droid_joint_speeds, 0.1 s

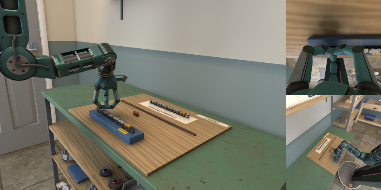R joints 5 -9 110 36 -84 115, 362 40 66, 0 0 -100, -48 -88 0, 0, tips 0 -6 136, 6 3 136, -6 3 136. Torso joints 810. Base. Camera -4 -648 368, 60 74 -30, 78 -62 3

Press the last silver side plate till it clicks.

[-0.11, 0.05, -0.29, -0.01, 0.24, -0.04, 0.88, 0.000, 0.000, 0.000, 0.000, 0.000, 0.000, 0.000, 0.000, 0.000, 0.001, 0.000, 0.000, 0.00]
